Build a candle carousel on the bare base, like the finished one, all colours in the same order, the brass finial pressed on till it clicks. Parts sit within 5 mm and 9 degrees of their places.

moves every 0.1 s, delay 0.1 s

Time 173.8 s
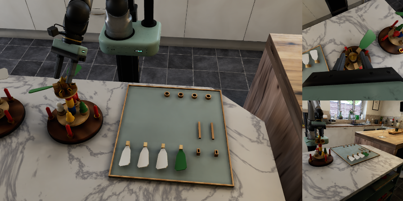C546 R425652422472578444411501546042e458570537

R512477496500499500500
R523487491501497499500
R533499487502495499500
R541508484502495499500
R547514483502495499500
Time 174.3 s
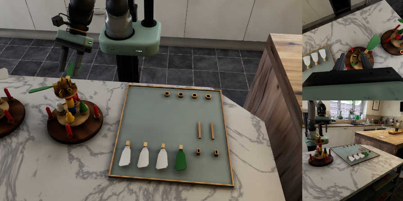C546 R437645418475580445409501541042e461571535

R548519483502495500500
R547521482502495500500
R547523483502495499500
R546524483502495499500
R546525483502495499500
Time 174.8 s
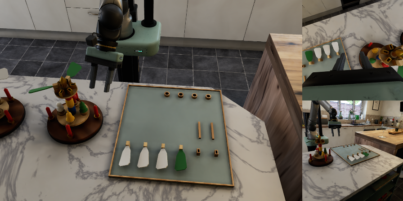C546 R464657408482582446406500533042e469577523

R546526483502495499500e513518476
R546525483502495499500
R545525484502495499500
R546526484501495500500
R545526484501495500500
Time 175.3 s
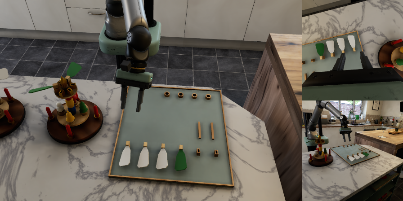C546 R489671399488585448403500524042e478589510

R545526483502495499500
R544526483502495499500
R544527484502495500500
R544527485502495500500
R541527485502495500500
